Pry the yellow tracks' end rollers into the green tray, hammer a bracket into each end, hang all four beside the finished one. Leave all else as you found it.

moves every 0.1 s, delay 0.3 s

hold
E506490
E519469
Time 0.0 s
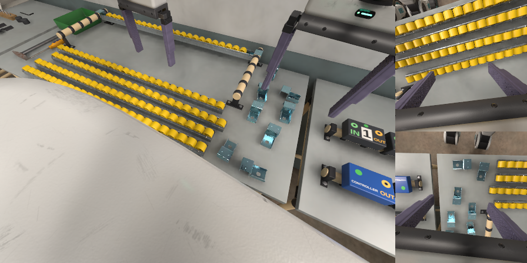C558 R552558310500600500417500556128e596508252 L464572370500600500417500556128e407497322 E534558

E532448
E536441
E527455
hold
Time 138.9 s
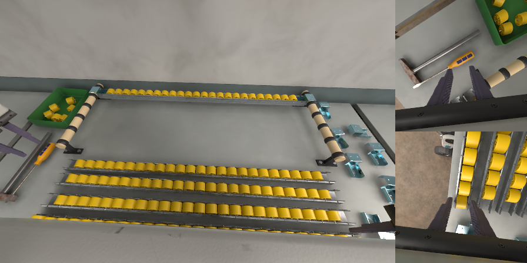C554 R604622251500600500505500600042e627503201 L364609308493599512540492591040e361524228 E503554

L525506446495488493500
L525505447495488494500
L526505447495489494500
L525505447495489494500
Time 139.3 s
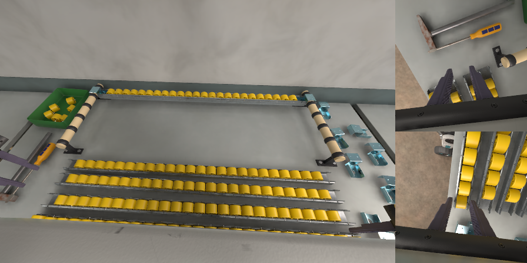C554 R604622251500600500505500600042e627503201 L375612285501600506523494597040e365516213 E503554

L520503458496491495500e515486476
L511502479497495498500e507495488
L503501495
hold
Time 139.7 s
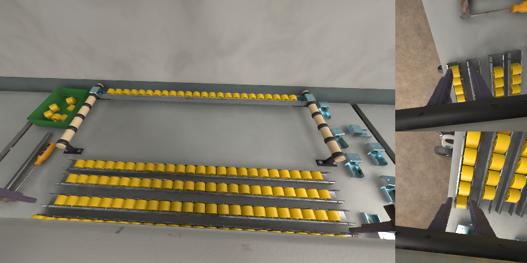C554 R604622251500600500505500600042e627503201 L386613264508600501506499600040e372507200 E503554

hold
hold
L499507501
L499515502500501499500
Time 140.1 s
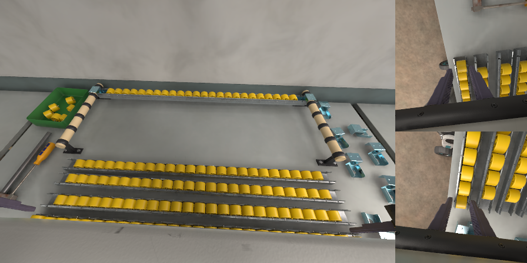C554 R604621251500600500505500600042e627503201 L387613263508600499505500600040e372507200 E503554

L500517502
L500514500
L500508500
hold
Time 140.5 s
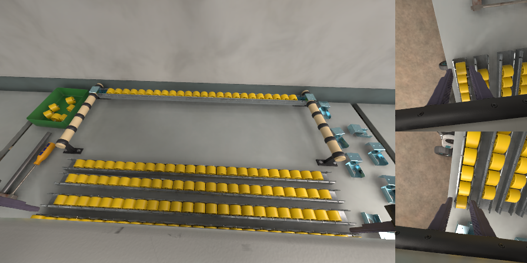C554 R604621251500600500505500600042e627503201 L386618263509600499506500600040e370508203 E503554

L500500500
hold
L500500500501500500460
hold
L500500500500500500500
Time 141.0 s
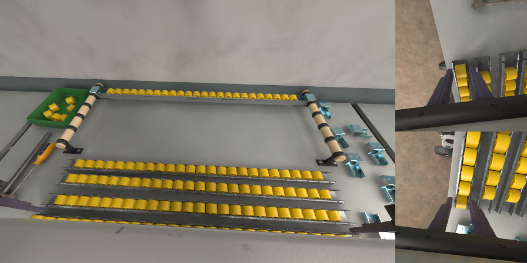C554 R604621251500600500505500600042e627503201 L386620263509600499506500600040e369509204 E503554

hold
hold
hold
L500498500
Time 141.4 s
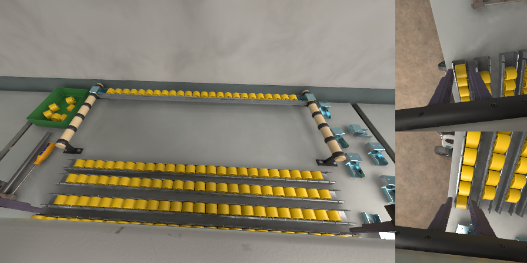C554 R604621251500600500505500600042e627503201 L386620263509600500506500600025e370509204 E503554

L499487501
L498476505500501500500
L493477521501503502500
L487484539503505505500e489513518
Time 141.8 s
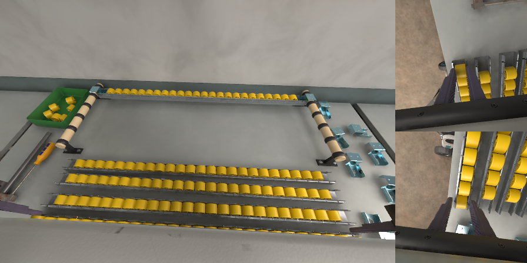C554 R604621251500600500505500600042e627503201 L386618263509600500506500600024e370508203 E503554

L483489551503506506500e483522529
L481490554504507507500
L481490555504507507500
L482491555504507507500
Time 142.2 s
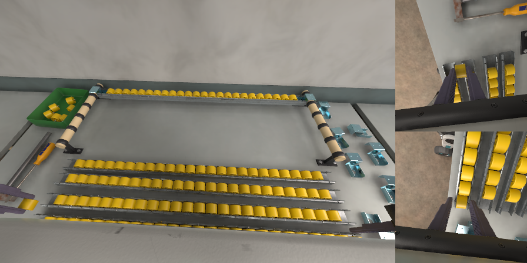C554 R604621251500600500505500600042e627503201 L381610278503600502513498599024e367513209 E503554

L481492555504508507500
L481494555504507508500
L481496555504507508500
L481498556503507508500
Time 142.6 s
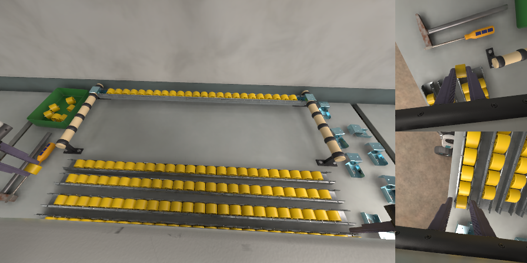C554 R604622251500600500505500600042e627503201 L373606302494600507524495597024e362522225 E503554

L481500556503507508500
L481501556503507509500
L480501555503507509500
L480501556503507509500e515516541
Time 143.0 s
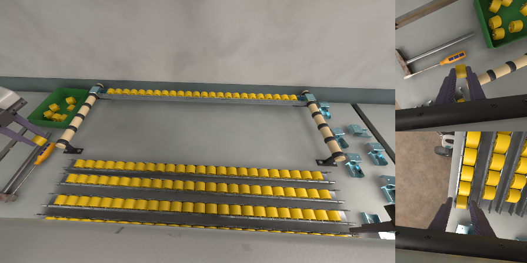C554 R604622251500600500505500600042e627503201 L365605326485598512535494594024e362534244 E503554

L480501556503508509500
L480502556503508509500
L481507555503507509500
L482513552503506509500
